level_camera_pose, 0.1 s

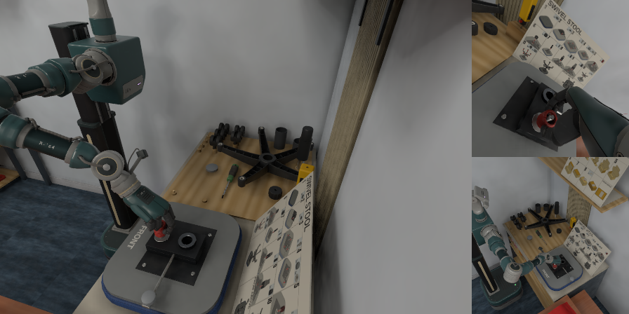R -199 578 486, 0 100 0, 94 0 -34, 28, tips 15 25 124, 24 66 125, 6 68 125, -10 42 56, -22 42 51. Base. Camera 1429, 1 57 82, 100 -2 0
R450644371500600500594500466028t500500500i500500500m500500500r500500500l500500500 B500500500

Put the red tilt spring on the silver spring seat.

R450645371500600500594500466013t501516496i499492498m500491497
